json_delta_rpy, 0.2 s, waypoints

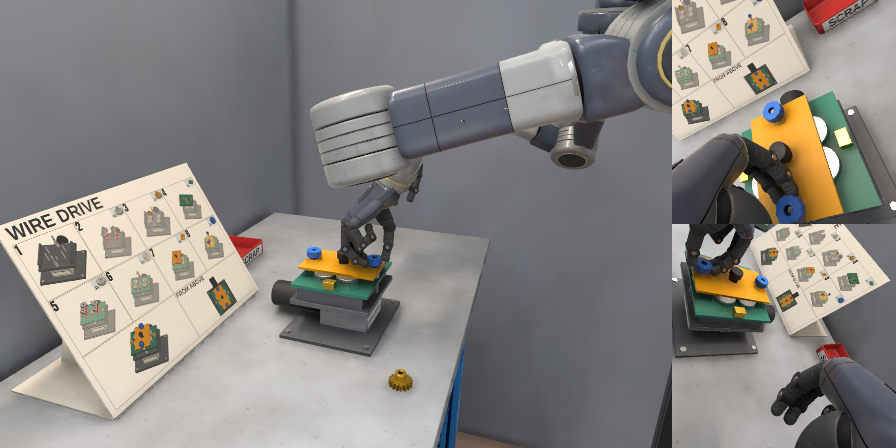R 450 -273 172, 0 0 -100, 71 71 0, 28, tips 15 25 125, 24 68 126, 6 69 126, -10 40 67, -21 39 60. L 431 -3 138, -21 -7 -98, -94 -27 22, 21, tips 14 -27 124, 24 -62 125, 6 -64 125, -10 -43 56, -22 -42 51. Base. Camera 194 794 486, 34 -88 -33, -93 -36 0

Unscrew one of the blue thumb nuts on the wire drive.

{"right": {"position": {"x": 0.1, "y": 0.1, "z": 0.2}, "thumb": {"thumb_x": 0.2, "thumb_y": 0.0, "thumb_z": 0.0}, "index": {"index_x": 0.0, "index_y": 0.1, "index_z": 0.0}, "middle": {"middle_x": 0.0, "middle_y": 0.2, "middle_z": 0.1}, "ring": {"ring_x": 0.0, "ring_y": 0.0, "ring_z": 0.1}, "little": {"little_x": -0.3, "little_y": 0.0, "little_z": -0.5}}, "left": {"position": {"x": 0.2, "y": 1.0, "z": 0.3}, "rotation": {"roll": 0.1, "pitch": 0.0, "yaw": 29.5}, "grip": 0.06, "thumb": {"thumb_x": 2.0, "thumb_y": -20.0, "thumb_z": -6.0}, "index": {"index_x": -1.0, "index_y": 7.8, "index_z": -3.0}, "middle": {"middle_x": 0.1, "middle_y": 8.4, "middle_z": -3.9}, "ring": {"ring_x": -0.1, "ring_y": 0.5, "ring_z": 0.2}, "little": {"little_x": 0.3, "little_y": 0.0, "little_z": 0.0}}, "base": {"forward": 0.1, "left": 0.0, "turn_left": 0.0}}
